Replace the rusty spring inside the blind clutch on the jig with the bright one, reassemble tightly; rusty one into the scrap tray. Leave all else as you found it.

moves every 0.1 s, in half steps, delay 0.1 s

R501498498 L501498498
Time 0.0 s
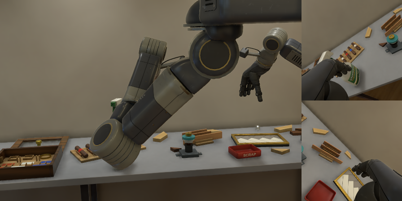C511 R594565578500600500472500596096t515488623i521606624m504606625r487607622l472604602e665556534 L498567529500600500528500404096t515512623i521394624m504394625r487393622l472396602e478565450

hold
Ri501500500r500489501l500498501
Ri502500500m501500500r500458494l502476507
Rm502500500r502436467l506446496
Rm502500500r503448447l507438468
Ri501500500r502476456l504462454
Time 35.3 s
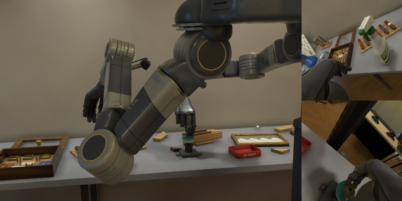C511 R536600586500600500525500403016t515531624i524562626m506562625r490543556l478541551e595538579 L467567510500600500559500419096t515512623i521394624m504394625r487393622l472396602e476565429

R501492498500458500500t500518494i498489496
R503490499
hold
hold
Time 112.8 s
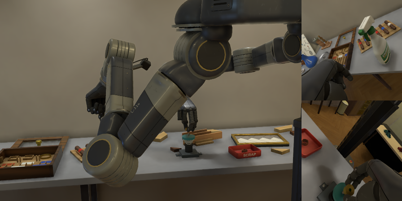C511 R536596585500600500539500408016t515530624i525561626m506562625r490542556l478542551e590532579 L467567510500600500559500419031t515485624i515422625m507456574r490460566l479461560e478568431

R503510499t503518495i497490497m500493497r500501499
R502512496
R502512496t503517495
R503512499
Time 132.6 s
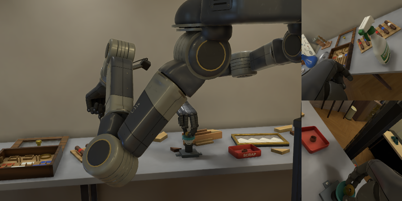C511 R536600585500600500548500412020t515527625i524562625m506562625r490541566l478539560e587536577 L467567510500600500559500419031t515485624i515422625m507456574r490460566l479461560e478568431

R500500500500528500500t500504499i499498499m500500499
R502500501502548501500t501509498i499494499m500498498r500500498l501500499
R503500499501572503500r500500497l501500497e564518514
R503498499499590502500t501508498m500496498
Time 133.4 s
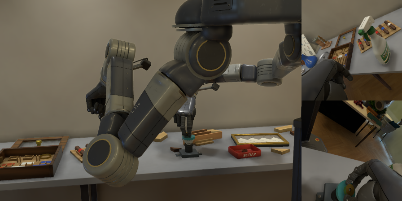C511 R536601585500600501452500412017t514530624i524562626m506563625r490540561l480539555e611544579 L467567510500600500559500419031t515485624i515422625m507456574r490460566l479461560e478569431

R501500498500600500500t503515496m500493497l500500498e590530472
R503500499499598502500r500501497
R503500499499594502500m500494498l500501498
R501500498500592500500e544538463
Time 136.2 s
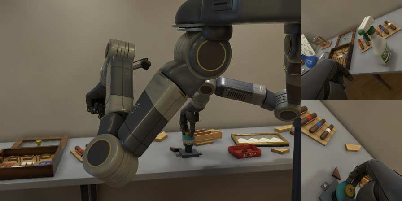C511 R536601585500600500448500586027t514525624i524567626m506567625r490542556l478542551e626570560 L467567510500600500559500419031t515485624i515422625m507456574r490460566l479461560e478569431

R503500499500400500500r500497505l500499504e569454523
R503500499500404500500r500499506l501498504
R502500501498406499500l501499505
R502500501498408499500r500501503l501499504
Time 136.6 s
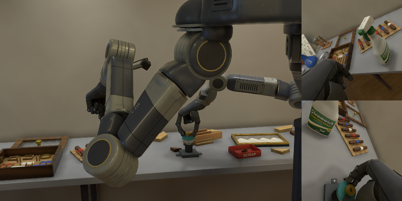C511 R536601585501600501404500529028t515525624i524568626m506568625r490540563l478539556e637559566 L467567510500600500559500419031t515485624i515422625m507456574r490460566l479461560e478569431

R502498501499412502500r500500502l501500502
R500498500499410502500r500500502l500500501
R500498500500404500500
R501498498500400500500
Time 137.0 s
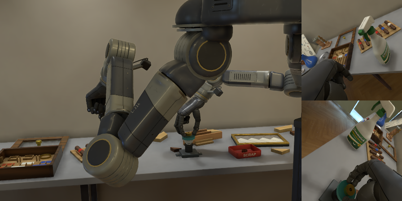C511 R536601585500600500405500470028t515525624i524568626m506568625r490540565l479539558e634553571 L467567510500600500559500419031t515485624i515422625m507456574r490460566l479461560e478569431

R501498498500398500500
R501498498500398500500e402460530
R499498497500398500500
R501498498500400500500
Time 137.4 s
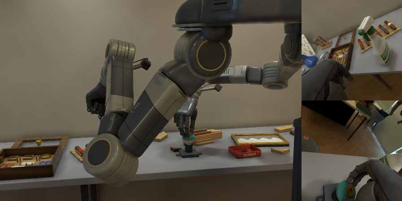C511 R536601585500600500461500408028t515525624i524568626m506568625r490540565l478539559e611545578 L467567510500600500559500419031t515485624i515422625m507456574r490460566l479461560e478568431

R501500498500400500500e391460502
R503500499502400501500l501500501
R503498499502400501500r500500501
R503498499501422498500
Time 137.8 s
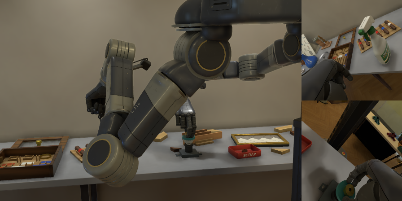C511 R536601585499600500535500406028t515525624i524568626m506568625r490540566l479539559e590537577 L467567510500600500559500419031t515485624i515422625m507456574r490460566l479461560e478568431

R503498499501462498500
R503500499
hold
hold
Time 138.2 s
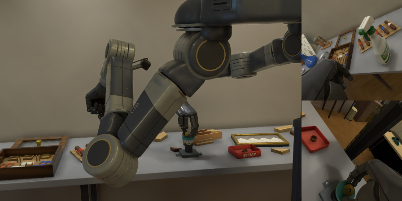C511 R536601585500600500551500414028t515525624i524568626m506568625r490540566l479539560e586536576 L467567510500600500559500419031t515485624i515422625m507456574r490460566l479461560e478568431

hold
R504500500t500504500i500495500m500496500
Rt500505500m500495500
R504498500i500494500m500495500
R503498499499502502500t500499500i500494500m500495500
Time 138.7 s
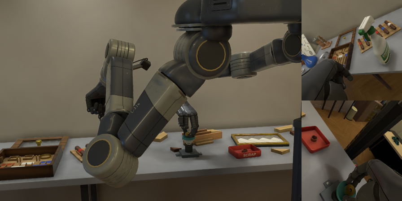C511 R536601586500600500550500414021t515528624i524564626m506564625r490540566l479539560e586536576 L467567510500600500559500419031t515485624i515422625m507456574r490460566l479461560e478568431

R503498499500506500500t500499500i500494500m500500499
R503500499500512500500t500506499i500497499m500497499r500500499
R503500499500528500500t501513497i499495497m500495497r500500497l500500498e517500506
R503500499500548500500t502517495i498493497m499492497l501500497
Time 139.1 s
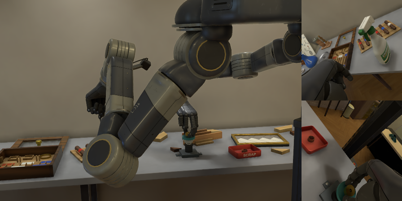C511 R536601585500600500540500408019t515528624i524561626m507563625r490540565l479539559e589537577 L467567510500600500559500419031t515485624i515422625m507456574r490460566l479461560e478568431

R503498499500572500500t502511497i499495498m499494498r500500497
R501498498499590502500r500500497l501501497e584530508
R502498496501598503500r500500497
R502498496500600500500r500500497l500500498e602536494
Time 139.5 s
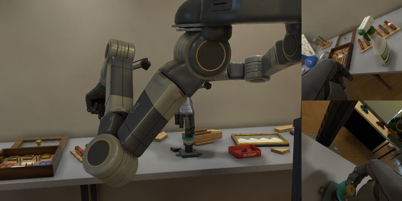C511 R536601585500600500488500401017t515530624i524562625m506563625r490540562l479539556e600541579 L467567510500600500559500419031t515485624i515422625m507456574r490460566l479461560e478568431

R501498498500600500500t502511497i498494498r500500497l500500498
R501500498500598500500t502513496i498493498m500493497l500500498e594536478
R501500498499598502500t502515496i498492498r500501497l500501498
R501498498499598502500l500501498e579526468
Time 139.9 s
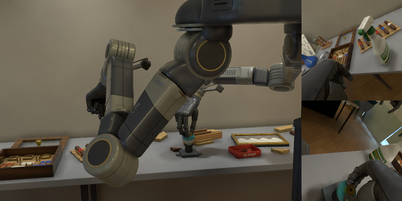C511 R536601585500600500418500443017t514530624i524561625m506563625r490540558l479540553e627551574 L467567510500600500559500419031t515485624i515422625m507456574r490460566l479461560e478569431

R501498498500594500500t502514496
R501500498500590500500i499492497m500492497r500501499l500501499
R501500498499586502500
R501500498500586500500
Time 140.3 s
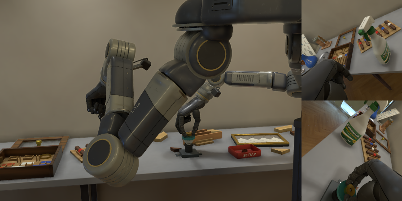C511 R536601585500600500400500508017t514530624i524561625m506563625r490542557l478541551e638555568 L467567510500600500559500419031t515485624i515422625m507456574r490460566l479461560e478568431

R500500500500590500500r499501499l500501499
R500500500500594500500
R500500500500598500500
R500500500500600500500e427542486
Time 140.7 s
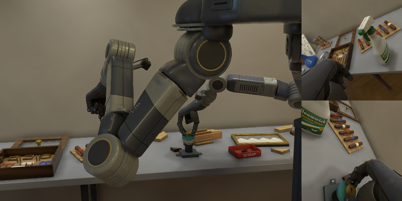C511 R536601585499600500429499570017t514530624i524561625m506563625r490542556l478542551e632565562 L467567510500600500559500419031t515485624i515422625m507456574r490460566l479461560e478568431

R500498500501602498500
R502500501499602497500e403518499
R502500501498600499500
R502500501501600498500t504515496i498494498r500501500e397500498
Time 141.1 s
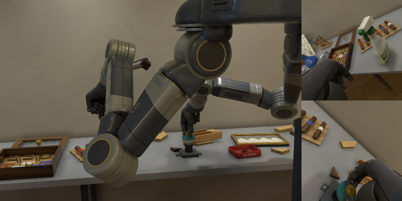C511 R535601585499600500497500600017t514529624i524560625m506562625r490542556l478542550e613570561 L467567510500600500559500419031t515485624i515422625m507456574r490460566l479461560e478568431

R503498499501582498500
R503498499499542497500
R503498499499512497500
hold
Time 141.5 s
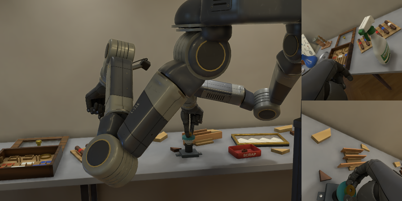C511 R535601586499600500534500594017t514530624i523561625m506562625r490543556l478542550e603570560 L467568510500600500559500419031t515485624i515422625m507456574r490460566l479461560e478568431

Rt503510498i500496499m500494498
hold
hold
R503500499500498500500t501506498i499497499m500497498
R503500499500494500500t500501500i499500500m500499500
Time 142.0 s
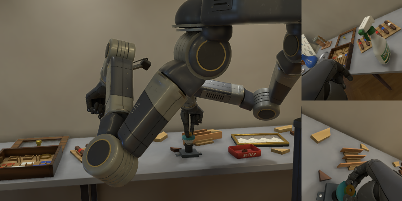C511 R536601586500600500533500594018t515529624i524561625m506563625r490543556l478542550e603570560 L467567510500600500559500419031t515485624i515422625m507456574r490460566l479461560e478568431

R504500497500478500500t500499500i500501500m500501500
R504500497500458500500t500498500i500503500m500503500
R503500499500432500500t500496500i500504500m500504500e567498507
R503500499500410500500
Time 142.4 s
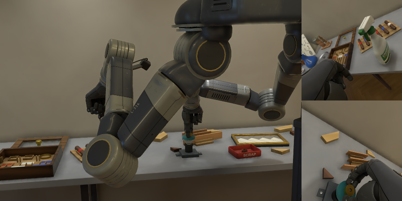C511 R536601585500600500502500600023t516527624i524565625m506565625r490543556l478542550e611570561 L467567510500600500559500419031t515485624i515422625m507456574r490460566l479461560e478568431

R503500499500402500500t499497500m500502500e596488503
R503500499500400500500t499498500
R503500499500398500500t499499500e584466513
R501500498499398502500t500501500
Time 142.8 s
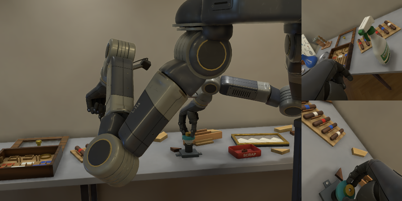C511 R536601586501600500433500574028t515524624i524567625m506567625r490543556l478542550e631566562 L467567510500600500559500419031t515485624i515422625m507456574r490460566l479461560e478569431

R501500498499404502500
R501500498497410501500
R503500499498412499500
R501500498500412500500
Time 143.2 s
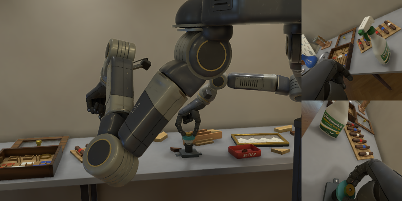C511 R536601585501600500402501522027t515525624i523567625m506567625r490543556l478542550e638557567 L467567510500600500559500419031t515485624i515422625m507456574r490460566l479461560e478568431

R501500498501412503500i500499499
R501500498500408500500
R501500498500402500500
R499500497500400500500e414470533
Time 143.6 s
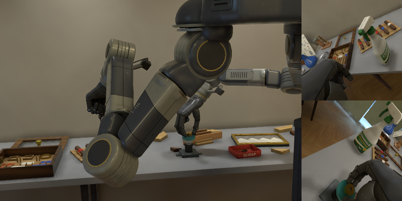C511 R536601586500600500415500447026t515525624i523566625m506567625r490543556l478542550e628550575 L467567510500600500559500419031t515485624i515422625m507456574r490460566l479461560e478569431

R501500498500400500500i500500501
R501498498500398500500
R501498498500398500500e390460513
R501500498500400500500
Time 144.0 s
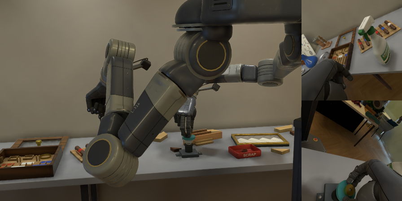C511 R536601585500600500476500403026t515525624i523566625m506567625r490543556l478542550e606542579 L467567510500600500559500419031t515485624i515422625m507456574r490460566l479461560e478568431

R503500499502400501500
R503500499502398501500i500502500m500501500r500499502l500499501e403468486
R503500499501414498500
R503500499501456498500
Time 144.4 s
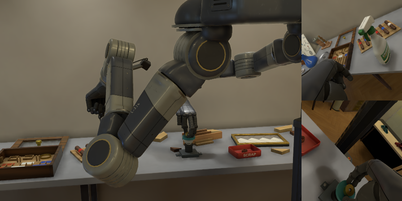C511 R536601585500600500546500411027t515525624i523567625m506568625r490542557l478541551e587535577 L467567510500600500559500419031t515485624i515422625m507456574r490460566l479461560e478568431

R503500499500488500500r500500502l501500501
Rl501500501
Rr500499501l501500501
Rl500500502
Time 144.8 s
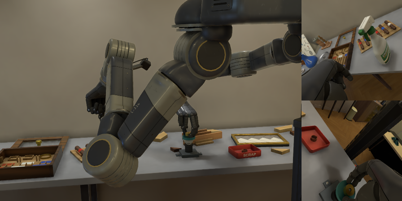C511 R536601585500600500551500414028t515525624i523568625m506568625r490542559l478541552e586535576 L467567510500600500559500419031t515485624i515422625m507456574r490460566l479461560e478568431

hold
Rt500502500i501498500m500498500r500499506l501498505
R503498499t500505500i500495500m500495500r500499507l501498506
R504498500t500505500
R504498500502502501500t500505500i500494500m500495500
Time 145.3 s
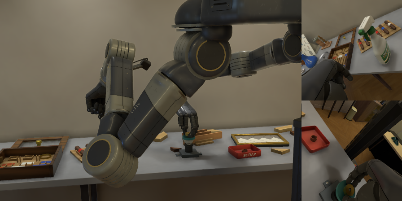C511 R536601585500600500550500414022t515528625i524565626m506565625r490540565l479539558e586535576 L467567510500600500559500419031t515485624i515422625m507456574r490460566l479461560e478568431

R504500500t501500500i500494500m500495500
R504500500500504500500t501502499i500499499m500499499
R503500499500508500500t501509497i499497498m500497498r500500499l500500499
R503500499500522500500t502516496i499495498m500495497r500500497l501500497
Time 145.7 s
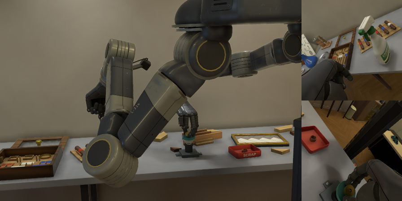C511 R536601585500600500547500412019t514528624i524562625m506563625r490540566l479539559e587536577 L467567510500600500559500419031t515485624i515422625m507456574r490460566l479461560e478569431

R503498499500542500500t502517495i499493498m500493497
R504498497500566500500r500500497e552514511
R504500497500586500500r500500497l501500497
R504500497499596502500t503515496e596530507
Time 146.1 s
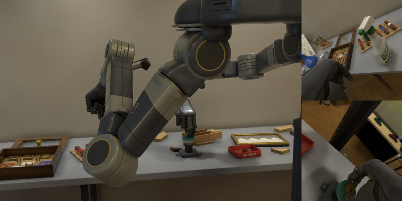C511 R536601586501600501502501400017t514530624i524562625m506563625r490540562l479539556e598539579 L467567510500600500559500419031t515485624i515422625m507456574r490460566l479461560e478568431

R504500497499598502500m499492497r500500497
R502500496499600502500t504515496r500501497l500500498
R502500496500600500500e602536479
R501500498500600500500
